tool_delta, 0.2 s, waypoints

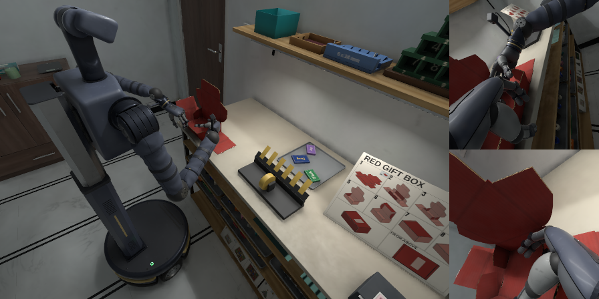R -87 724 1038, -64 22 74, 77 21 60, 82, tips 7 -29 114, 24 68 125, 6 68 125, -10 40 66, -20 35 67. L -238 747 1022, 22 97 -9, -89 24 39, 42, tips 15 -18 125, 24 -75 125, 7 -75 125, -10 -40 66, -21 -39 59. Base. Camera 807, 2 67 74, 100 -2 0

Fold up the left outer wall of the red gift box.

R485502502502502507501t500499499i500500500m495502500r500500500l501498505 L498499501500500500499t500499500m500500500r500500499l500500500 B500500500
